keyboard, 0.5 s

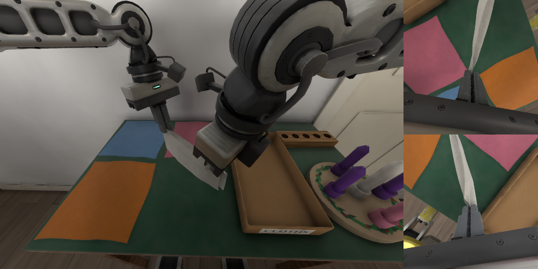R 32 221 157, -13 98 13, 69 0 72, 3. L -98 221 281, 14 98 -13, -69 0 -72, 3. Base. Head 0 41. Camera 1108, 0 66 75, 100 0 0

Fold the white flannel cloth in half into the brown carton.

R> a22 r8 w1 e16 L> d16 r8 w31 e16 x1
